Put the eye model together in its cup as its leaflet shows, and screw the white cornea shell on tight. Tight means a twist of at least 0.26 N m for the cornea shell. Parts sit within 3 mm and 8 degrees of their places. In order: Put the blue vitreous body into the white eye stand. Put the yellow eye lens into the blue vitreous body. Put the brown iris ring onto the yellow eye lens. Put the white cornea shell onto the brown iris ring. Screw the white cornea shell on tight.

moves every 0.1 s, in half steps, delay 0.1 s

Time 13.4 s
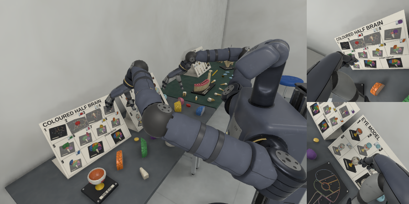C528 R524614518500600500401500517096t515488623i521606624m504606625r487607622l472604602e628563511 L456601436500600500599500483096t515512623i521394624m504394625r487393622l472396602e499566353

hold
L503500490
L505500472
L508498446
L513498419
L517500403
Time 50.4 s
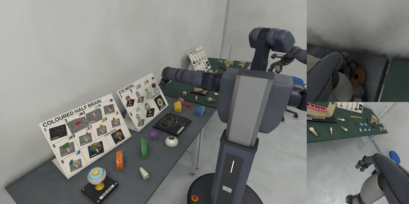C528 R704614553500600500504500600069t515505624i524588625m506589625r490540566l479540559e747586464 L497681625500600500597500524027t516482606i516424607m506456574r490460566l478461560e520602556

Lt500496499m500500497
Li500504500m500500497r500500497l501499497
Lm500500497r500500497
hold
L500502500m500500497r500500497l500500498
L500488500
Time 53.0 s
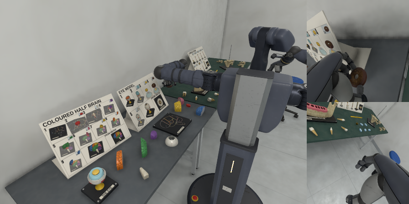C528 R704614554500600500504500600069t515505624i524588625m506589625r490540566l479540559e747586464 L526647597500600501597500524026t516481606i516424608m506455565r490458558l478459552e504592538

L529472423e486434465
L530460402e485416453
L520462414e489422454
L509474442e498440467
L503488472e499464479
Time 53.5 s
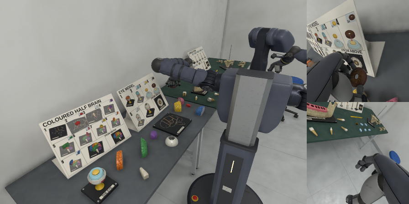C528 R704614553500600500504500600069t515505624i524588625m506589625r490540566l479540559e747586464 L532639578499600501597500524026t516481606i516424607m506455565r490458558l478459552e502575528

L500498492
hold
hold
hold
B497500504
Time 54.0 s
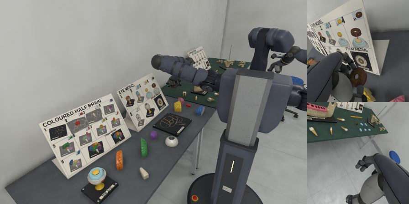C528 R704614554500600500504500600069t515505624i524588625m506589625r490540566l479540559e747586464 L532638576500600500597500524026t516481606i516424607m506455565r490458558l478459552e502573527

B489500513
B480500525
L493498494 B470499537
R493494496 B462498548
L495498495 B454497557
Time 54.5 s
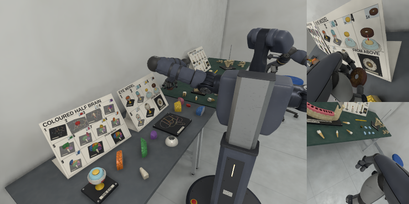C528 R690614552499600500496500600069t515505624i524588625m506589625r490540566l479540559e739586467 L517638560500600500595501532026t516481606i516424607m506455565r490458558l478459552e489573504

B447497563
R499500498 L499498496 B441496569
B438496574
B435495577
B434495578
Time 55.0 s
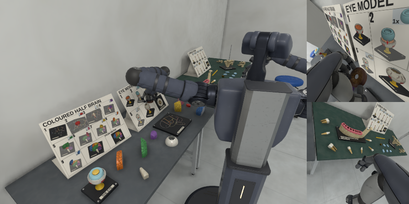C528 R648614541500600500471500596069t515505624i524588625m506589625r490540566l479540559e716586471 L479638504500600500584500555026t516481606i516424607m506455565r490458558l478459552e466573441

B434495578
L502498499 B436495575
B439496571
B444496565
B449497559
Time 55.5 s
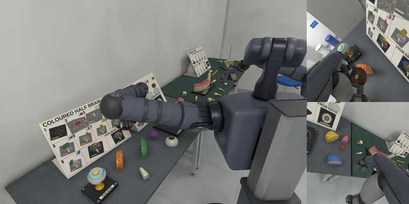C528 R607614515500600500445500583069t515505624i524588625m506589625r490540566l479540559e693586468 L455638432500600500565500576026t516481606i516424607m506455565r490458558l478459552e460573369

B456497551
R503502503 B465498541
R503502503 L501500504 B474498530
L502500509 B483499518
hold
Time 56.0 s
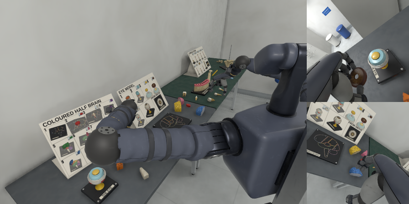C528 R588614495500600500432500573069t515505624i524588625m506589625r490540566l479540559e681586464 L451638388500600500551500586026t516481606i516424607m506455565r490458558l478459552e465573333

R503502505
hold
hold
L501500498
hold
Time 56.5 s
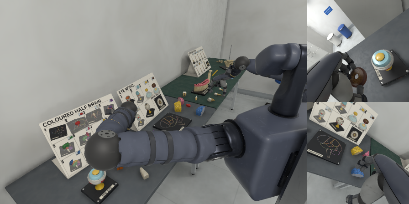C528 R588614495500600500432500573069t515505624i524588625m506589625r490540566l479540559e682586463 L451638389500600500551500586026t516481606i516424607m506455565r490458558l478459552e465573333

Lt501497500
hold
hold
hold
L488502499e503486503
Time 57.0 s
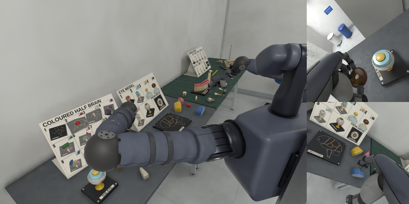C528 R588614495500600500432500573069t515505624i524588625m506589625r490540566l479540559e682586464 L451638388500600500551500586026t517482607i516425607m506455565r490458558l478459552e465573333

L473508499500498500500e505476505
L451514498e505472512
L433518495500496500500e504472516
L425522495500496500500e501478521
L427526495500496500500e494496521
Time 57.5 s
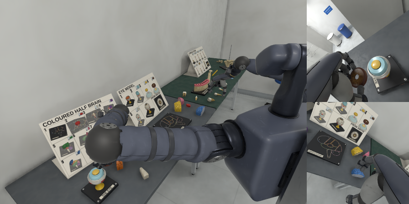C528 R588614495500600500432500573069t515505624i524588625m506589625r490540566l479540559e682586464 L440642387500600500549500587026t517482607i516425607m506455565r490458558l478459552e466567337

L447524496e493510513
L471520499501498502500
L490510499
hold
hold
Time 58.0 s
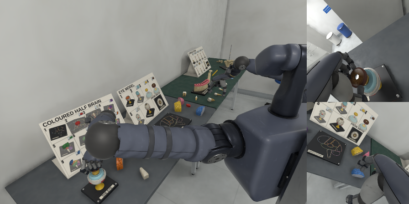C528 R587614495500600500432500573069t515505624i524588625m506589625r490540566l479540559e682586464 L430647387500600500547500588026t517482607i516425607m506455565r490458558l478459552e465569339

hold
L500510500
L499520498
L501526498
L500524500
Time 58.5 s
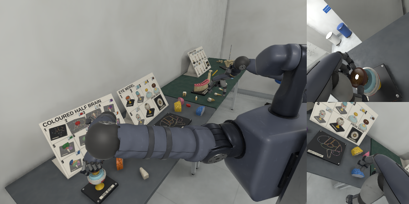C528 R588614495500600500432500573069t515505624i524588625m506589625r490540566l479540559e682586464 L430650386500600500547500588026t517482607i516425607m506455565r490458558l478459552e464570339

L500520500
L500514500t500497499i500503499
Lt500499500i500501500
Lt500501500i500499500
Lt499502501i500498500
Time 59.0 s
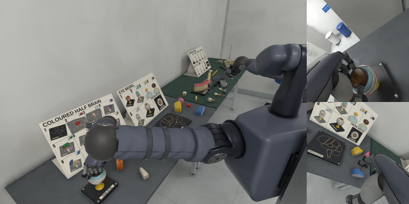C528 R587614495500600500432500573069t515505624i524588625m506589625r490540566l479540559e682586464 L430654387500600500547500588027t517482607i516424607m506455565r490458558l478459552e463572340

Lt499504502i499497502
Lt499504503i499497504
Lm500501502r500500502l500500502
L500496500i500499502m500501505r500501504l501502503
L504480501500498500500m500501507r500500504
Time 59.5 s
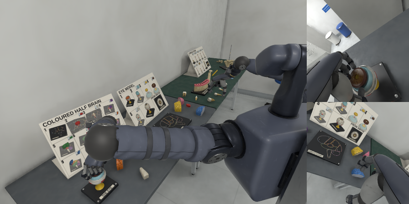C528 R587614495500600500432500573069t515505624i524588625m506589625r490540566l479540559e682586464 L430653387500600500547500588033t516487610i515420611m506456566r490458559l478459553e463571340

L512466509500492500500i500499500m500500506r500499503l501501503
L540464535500472500500m500500505r500500502l500501503e488520522
L565472558500452500500r500500502l500500502e473560540
L560486555500454500500t499500500l500500502e473576540
L544500538501466498500r500500502e483552533
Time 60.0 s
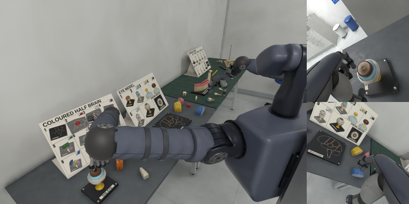C528 R588614495500600500432500573069t515505624i524588625m506589625r490540566l479540559e682586463 L439645395499600500525500597034t516487610i515419611m506457574r490458563l479461558e460580346

L534506528501474498500r500501501l500500502e491518533
L533504525500476500500r500501501e496494532
L534504528500476500500r500501501e500474541
L537504532501472498500r500501501e504454547
L559508553501456498500e516424583
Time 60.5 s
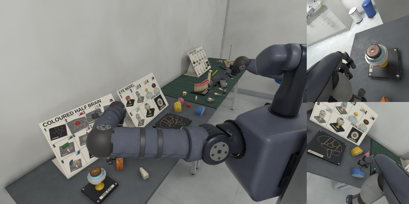C528 R587614495500600500432500573069t515505624i524588625m506589625r490540566l479540559e682586464 L449647403499600500500500600034t515487610i515419611m506457574r490459565l478461560e459577356

L585512576502438499500e525418608
L600514590502426501500e526448604
L602514591502424499500
L601516588502424499500
L599514586502424499500
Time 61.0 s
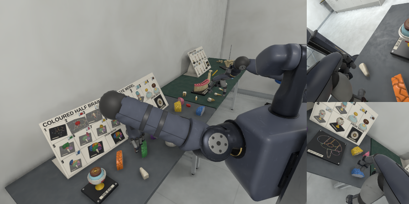C528 R588614496500600500432500573069t515505624i524588625m506589625r490540566l479540559e682586464 L472650424499600499443500582034t515487610i515419611m506457574r490460566l478461560e465565382

L599514586502424499500
L601514588504422499500
L600514590504422499500
L599514588504424499500
L594516584502428499500e514502533
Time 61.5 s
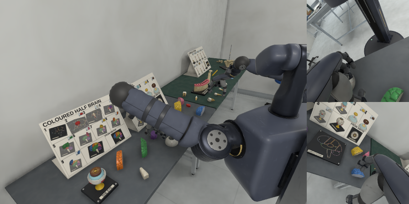C528 R588614495500600500432500573069t515505624i524588625m506589625r490540566l479540559e682586464 L500655449499600499403499525034t515487610i515419611m506457574r490460566l478461560e470564396

L585518576502432499500e514504533
L562520556504450499500
L535520534504470499500
L515512514
L503504505502496501500
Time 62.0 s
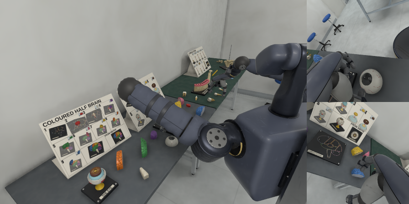C528 R588614495500600500432500573069t515505624i524588625m506589625r490540566l479540559e682586464 L517660464500600499402500480034t515487610i515419611m506457574r490460566l478461560e474565403

L498500499502498501500
hold
hold
Lt501502503i500498504m500500503
Lt502508510i502490511m499497520
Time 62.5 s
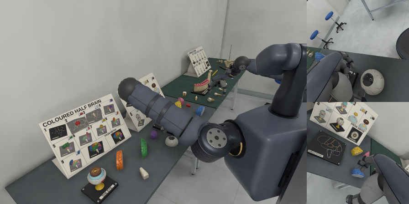C528 R588614495500600500432500573069t515505624i524588625m506589625r490540566l479540559e682586464 L517660464500600500402500479034t515487610i515419611m506457574r490460566l478461560e474564403

Lt502516513i504481513m498476542
Lt498521510i506481509m499453545
Lt500516504i506487503m501441530
Lt499510500i505495500m502463511
Lt500504499m501479501
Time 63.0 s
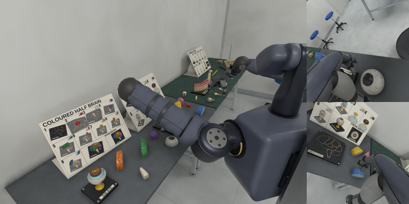C528 R588614495500600500432500573069t515505624i524588625m506589625r490540566l479540559e682586463 L517660464500600500402500479094t516510624i522396625m505406626r490460566l478461560e474564403

hold
Lm500495499
hold
hold
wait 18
L505510497t500492501i500507501m500506500
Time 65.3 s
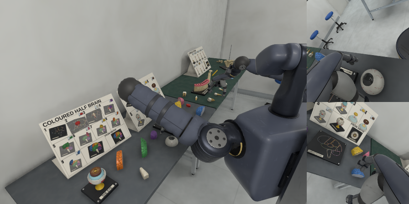C528 R588614495500600500432500573069t515505624i524588625m506589625r490540566l479540559e682586463 L517660464500600500402500479096t515512623i524394624m506394625r490460566l478461560e474564403

L510522494
L507538496i500506500m500506500
L502550499i500501500m500501500
L500554500t500493501i500503500m500504500r500500499l501500499
L500550500t500495500i500505500m500505500r500500501l501500500
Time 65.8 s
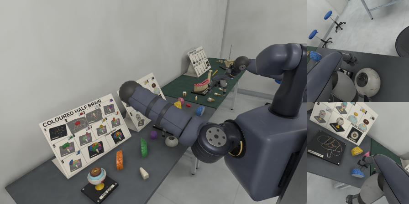C528 R588614495500600500432500573069t515505624i524588625m506589625r490540566l479540559e682586463 L518671463500600500402500479087t515503624i524402625m506400625r490460566l478461560e474570406

L500536500t500494500m500506500
L500522500t500496500i500505500m500506500r500500501
L500510500t500495500i500505500m500505500
Lt500499500i500506500m500505500
Li500501500m500506500
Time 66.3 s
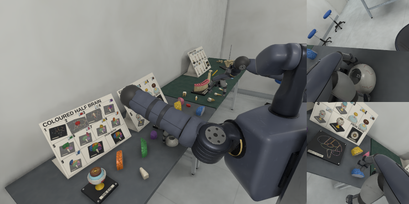C528 R588614495500600500432500573069t515505624i524588625m506589625r490540566l479540559e682586463 L518676463500600500402500479074t515498624i524409625m506408625r490460566l479461560e474574408

hold
Li500499500m500501500
Lt500494500i500504500m500502500r500500499l500500499
Lt500489500i500507500m500504500r500500497l500500498
Lt500486500i500508500m500506500l501500497
L499500498m500507500r500500497
L496488493t501486500i499508500m500508500r500500497l501499497
L490474483500496500500r500500497
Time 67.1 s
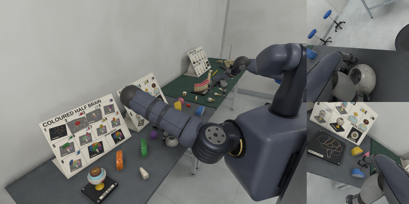C528 R588614495500600500432500573069t515505624i524588625m506589625r490540566l479540559e682586463 L518676463500600500402500479072t515497624i524410625m506410625r490460563l479461556e473573407

L472462456500488500500r500500497l500500498
L455454426500482500500r500500497l500500498
L443454411500478500500
L436460405499476502500m500506500r500499497l500499498
L429462409498476501500
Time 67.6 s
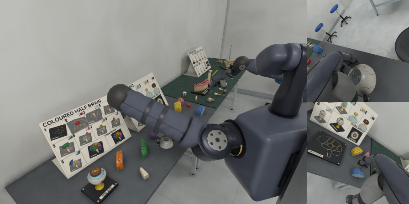C528 R587614495500600500431500573069t515505624i524588625m506589625r490540566l479540559e682586463 L505665444499600501407500463071t515497624i524410625m506411625r490460559l479460553e465563382

L423464416498476499500e493470378
L415464422498474499500r500499499l500499499e507468388
L408464424498474501500e517466397
L403462427498476501500e525466412
L401462429498476501500r499499499l500499499
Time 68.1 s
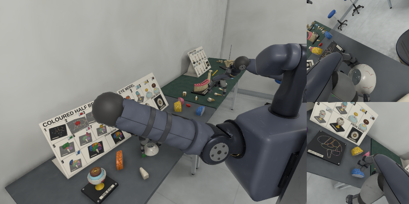C528 R588614495500600500432500573069t515505624i524588625m506589625r490540566l479540559e682586463 L483655422500600501418501443071t515497624i524410625m506410625r490458557l478459552e467556352

L398464430498474501500
L395464433498474501500
L395464433498474501500
L395462433498474501500
L397462434499476502500
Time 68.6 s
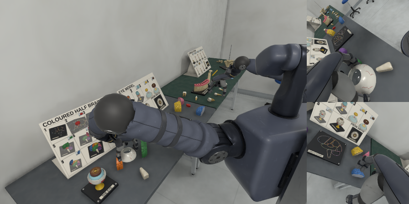C528 R587614495500600500432500573069t515505624i524588625m506589625r490540566l479540559e682586463 L456645404500600500434500425071t515497624i524410625m506410625r490458556l478458551e474550338

L397464434499476502500
L403468437498476499500
L410472441498478499500
L433486458498484501500
L459500475499490502500
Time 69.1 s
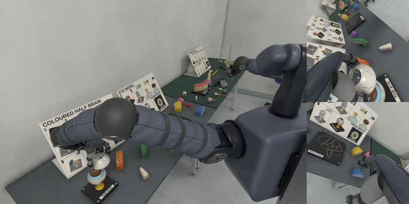C528 R587614495500600500432500573069t515505624i524588625m506589625r490540566l479540559e682586463 L432638388500600500451500413071t515497624i524410625m506410625r490458556l478458551e475552334

L482504489500494500500
hold
hold
hold
L500514500499500502500
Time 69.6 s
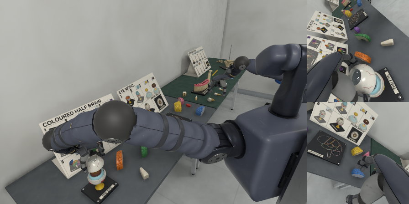C528 R588614495500600500432500573069t515505624i524588625m506589625r490540566l479540559e682586463 L430638387500600500453500412071t515497624i524410625m506410625r490458556l478458551e474553334

L498530499
L498544499
L498548499
L500542500
L500530500
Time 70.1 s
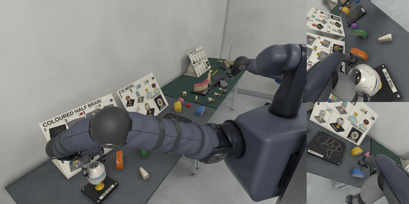C528 R587614495500600500432500573069t515505624i524588625m506589625r490540566l479540559e682586463 L429649387500600500453500412071t515497624i524410625m506410625r490458556l478458551e471558334

L500520500
L501514498500506500500
L501508498500538500500
L500504500500576500500
L500502500498598499500
